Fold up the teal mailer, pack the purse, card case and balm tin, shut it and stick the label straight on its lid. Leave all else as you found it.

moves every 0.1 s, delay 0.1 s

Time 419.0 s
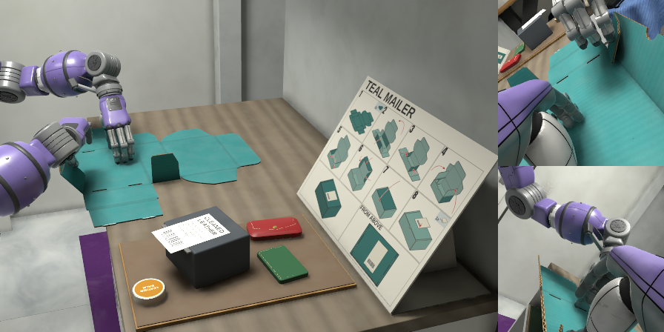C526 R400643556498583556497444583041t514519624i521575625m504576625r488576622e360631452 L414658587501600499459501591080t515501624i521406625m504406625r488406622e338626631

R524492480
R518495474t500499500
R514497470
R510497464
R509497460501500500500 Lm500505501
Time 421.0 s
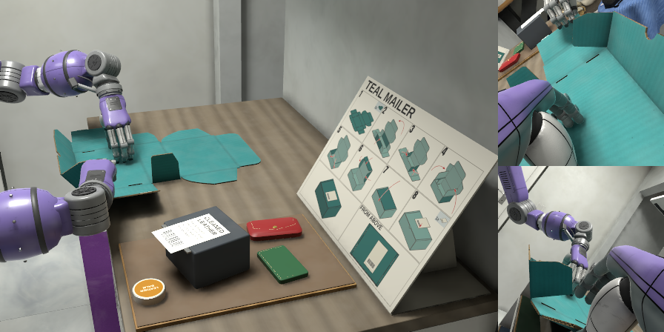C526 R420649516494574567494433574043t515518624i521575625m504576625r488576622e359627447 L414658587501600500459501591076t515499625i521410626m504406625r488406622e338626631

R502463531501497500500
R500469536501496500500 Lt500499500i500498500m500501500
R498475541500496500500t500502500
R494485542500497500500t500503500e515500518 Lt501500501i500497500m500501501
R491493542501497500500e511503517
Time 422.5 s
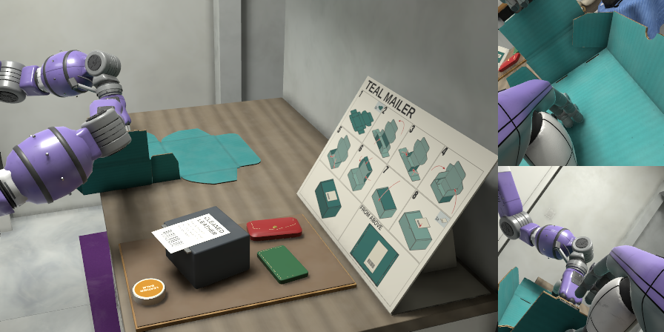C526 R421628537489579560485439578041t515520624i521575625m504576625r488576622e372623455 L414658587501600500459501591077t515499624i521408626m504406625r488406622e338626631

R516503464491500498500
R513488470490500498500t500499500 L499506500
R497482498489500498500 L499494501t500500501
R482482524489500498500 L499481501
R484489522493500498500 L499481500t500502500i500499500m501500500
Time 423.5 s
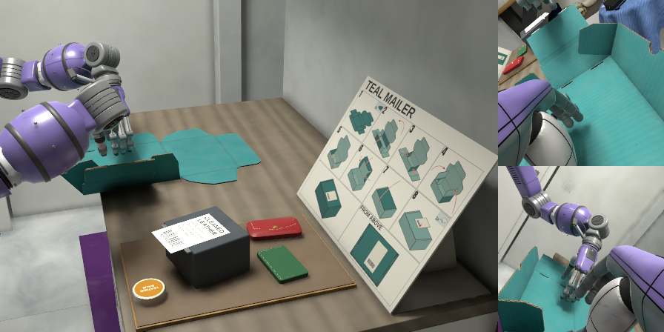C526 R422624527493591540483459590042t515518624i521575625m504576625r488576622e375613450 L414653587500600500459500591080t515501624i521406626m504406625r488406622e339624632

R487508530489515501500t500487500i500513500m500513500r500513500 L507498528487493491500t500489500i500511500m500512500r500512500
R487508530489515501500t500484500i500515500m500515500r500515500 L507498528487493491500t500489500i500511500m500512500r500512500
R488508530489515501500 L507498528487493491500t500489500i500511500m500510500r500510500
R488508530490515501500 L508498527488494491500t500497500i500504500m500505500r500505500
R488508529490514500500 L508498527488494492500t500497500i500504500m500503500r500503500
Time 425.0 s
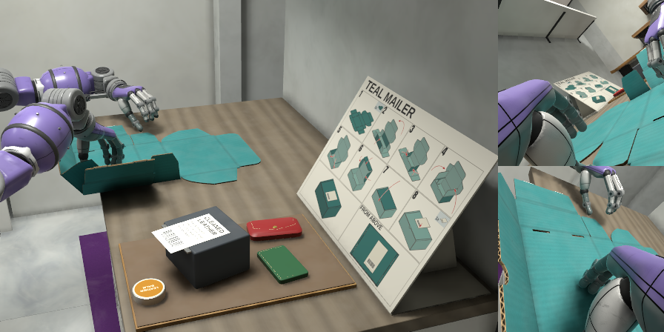C526 R409658560499600500539500592080t515499624i521594626m504594625r488594622e379624467 L427654626549571449451570551043t515482624i521424625m504424625r488424622e329632632

R496508498503500488500
R496508497504500486500m500502501
R497508497504500487500t501502500 L502501499
R498508498502500491500m500503501 L504500493
L507500486
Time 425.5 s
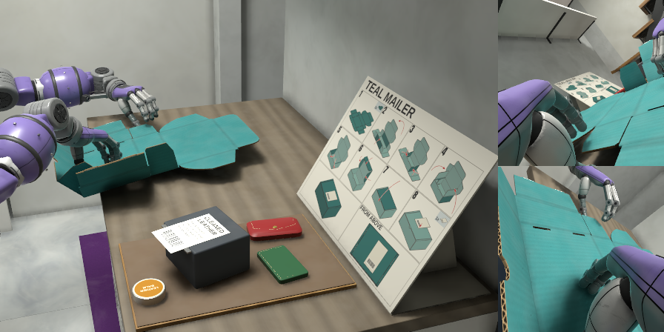C526 R409658560521598506538486591080t514499624i521594626m504593625r488594622e374627463 L427654626549571449451571551043t515482624i521424625m504424625r488424622e329632632

L507501482
L507501483
Rm500503501 L504501490
Rt502502501 L502500497
Rm500504501
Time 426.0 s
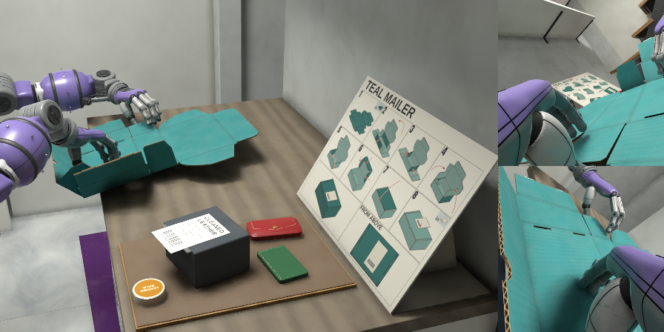C526 R409658560524597506537485591080t514499624i521594626m504593625r488594622e373627462 L429653618549571449451571551043t515482624i521424625m504424625r488424622e329634629

hold
R502508499500500502500 L501501500500500501500i500503500m500502500r500503500
R503509499498500507500 L500499498505498505500i500505500m500505500r500505500
R504509500496500513500t502502500m500505501 L499494496509496509500
R504510500495500516500 L501486491507500508500t501495500i500501500m500499500r500504500
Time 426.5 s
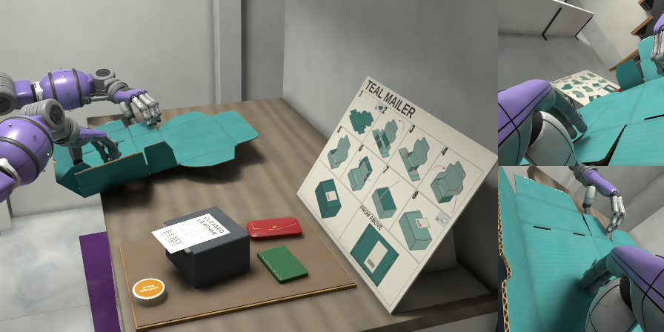C526 R409658560520598505538487592079t515499625i521594626m504593625r488594622e374627463 L429653617547574452448567553040t515482624i521427625m504426625r488426622e328634630

R504510500496500515500m499505501 L505479484504504504500t501484497i500506498m500501499
R502510499497500510500 L509479478502506502500t502474494i500511497m500504499
R500510499t502503501 L510485473500505501500t502476493i500511497m500505499
R499510499499500502500m499506501 L511493470500503500500t500509502i500495502m500500501r500499500
L513501469t499520505
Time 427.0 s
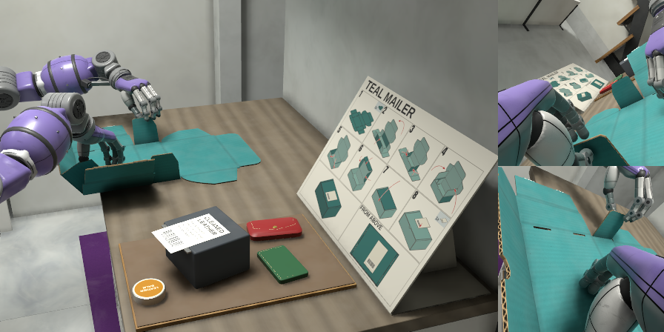C526 R410658560501600501539499592079t515499624i521594626m504593625r488594622e379624467 L431644608539581456446558560011t516461620i521438623m504431624r488430622e332631631

L512511472t499523505
L510518475t500513502
Rt503503500 L507522480
R500510499m500507501 L505522487
L503514494t501499500
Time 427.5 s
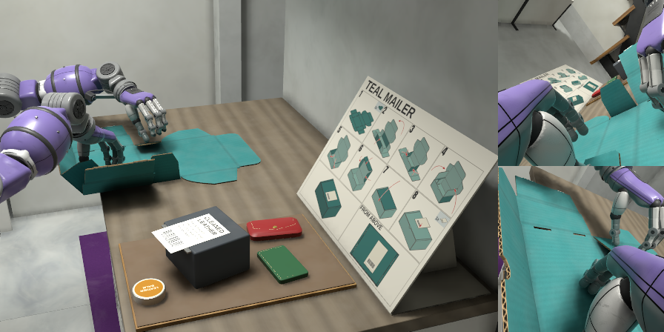C526 R410658560501600501539499592079t515499625i521594626m504593625r488594622e379624467 L436649594538581456447558561039t514484625i521430626m504429625r488429622e335634624

Lt501499500
Lt501499500
Lt501499500
Lt502498500
Rm499507501
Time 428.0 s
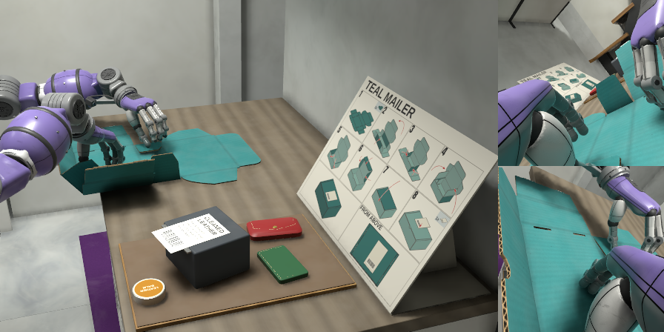C526 R410658560501600501539499592079t515499624i521594626m504594625r488594622e379624467 L437652592538581457446558561035t514480625i521430626m504429625r488429622e336635623

L502503499499501500500t501497500i500504500m500503500r500503500
Rm499508501 L499493505502503502500t501495500i500506500m500505500r500505500
L496482512505505505500t500495500i500506500m500505500r500505500
Rt502503501 L494480519507506506500t500495500i500506500m500505500r500505500
L493486522509506507500t500496500i500506500m500505500r500505500
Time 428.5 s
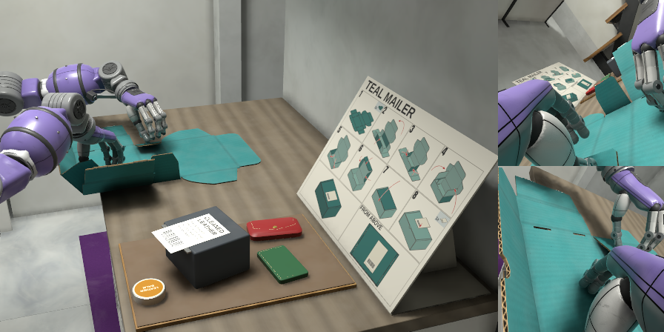C526 R410658560501600501539499592079t515499624i521594626m504594625r488594622e379624467 L436649594534585458447553566024t515473624i521435626m504434625r488434622e337632625

L493492521511507508500t500496500i500506500m500505500r500505500
L495498516512508509500t500496500i500506500m500505500r500505500
L496501511513509508500t500495500i500506500m500505500r500505500
L497503506513510507500t500495500i500507500m500505500r500505500
Rm499509501 L498504504513510507500t500495500m500505500r500505500
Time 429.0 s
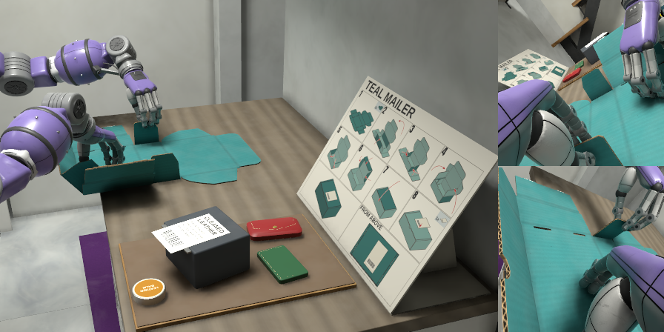C526 R410658560501600501539499592079t515500625i521594626m504594625r488594622e379624467 L432645604518594472451533580011t515468624i521443626m504441625r488441622e344620632

L498504503514509508500t499500500i500504499m500505500r500501500
L497505503514509508500t500499500i500504499m500501500r500501499
L498504503513509507500t502485495i499510496m500503498r500503499
L499503502508506504500t504470487i498517493m501506496r500504498
L499502501503502500500t506462479i498523488m501509494r501505498
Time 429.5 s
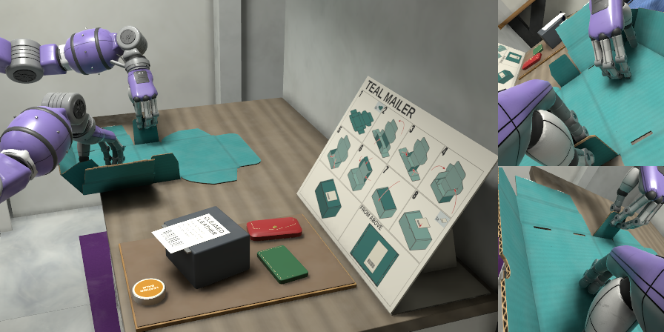C526 R410658560501600501539499592079t515500625i521594626m504594625r488594622e379624467 L429647607501600498466502594000t515464625i521450626m504447625r487445621e352611629

Rm499509501 L494501499503500493500t505465480i497524487m501508495e483510513
L488500496505500486500t505464481i496525487m500509496
Rt502502500 L485501495506500484500
L485503495506500484500t506465481
L485505495505500484500
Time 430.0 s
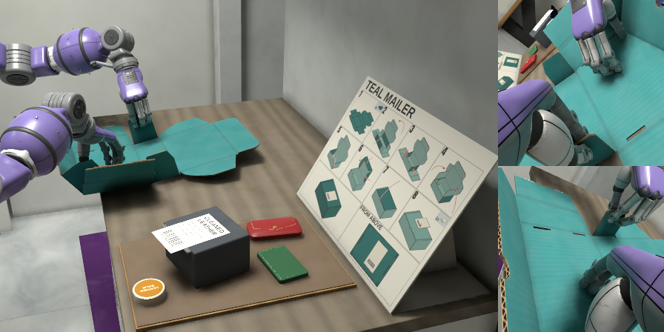C526 R410658560501600501539499592080t515499624i521594626m504594625r488594622e379624467 L426647606518598507467499594000t514461624i522449626m504449624r488448620e342617636

Rm498508501 L485506495505500483500
Rt502503501 L484509494506501485500
L483511493505501487500
L482514493504499490500
L482517492502497494500
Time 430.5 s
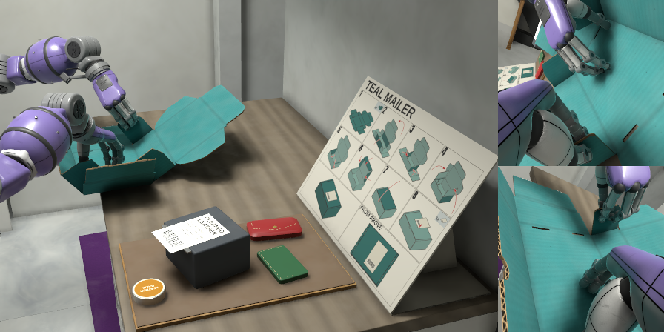C526 R410658560501600501539498592080t515499624i521594626m504595625r488594622e379624467 L420646604545588516467500594000t514461624i522450626m503449624r488448620e325625642

Rm498507501 L485518491501493498500
Rt501503500i500499500m500502500 L489517490501488501500
Rt501507501i500496501m500498500 L494516488500485501500
Rt501511501i500494501m500497500 L497514489500483501500
Rt501510501i500496500 L499513489500481500500
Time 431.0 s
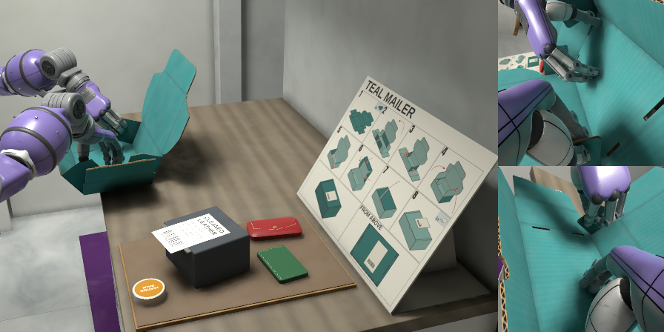C526 R410658560501600501539499592080t515499624i521592626m504595625r488594622e379624467 L413650599551581528452500588000t512461623i522450626m503448624r488447621e317632640

Rt501509501i500497500 L502513490501481500500
L504512490501482500500
Rt501508500i500498500 L504512491501482499500
Rt501507500i500499500 L502510495500489500500
L500508498
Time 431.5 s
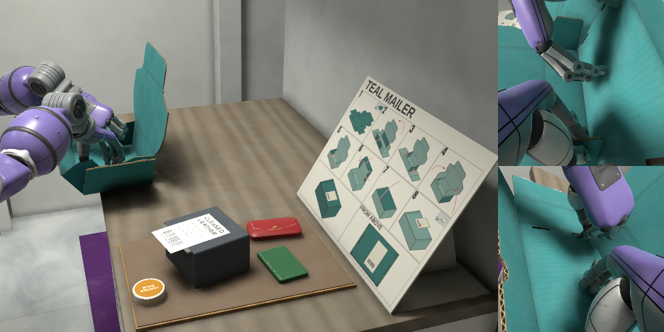C526 R410658560501600501539499592079t515499624i521592626m504595625r488594622e379624467 L414653594542578546426500567000t511461623i522450626m503448624r488446621e319641627

Rt500505501i500500501
Rt500504501i500501500m500498501
R500506498m500499501 Lt511465481r500504498
R500487498t500500501i500504500m500502501r500503500 L498509499
R500465499499500501500t500493500i500509500m500507501r500508500 L497511499
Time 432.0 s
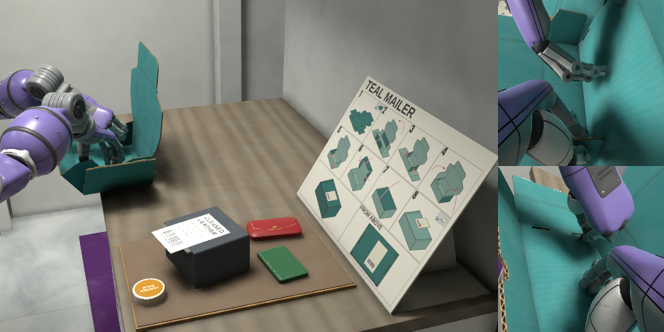C526 R409658560500600500539500592078t515500625i521592626m504595625r488595622e379624467 L414654594541578548423500564000t511461623i522450626m503448624r488447620e319642625

R500448500t500488498i500511499m500511500r500509500 L497510499
R500449497500499500500t501490498i500509498r500508500
R504456486501500501500r500505500
R507464472503501502500e501479476
R510476459504502502500
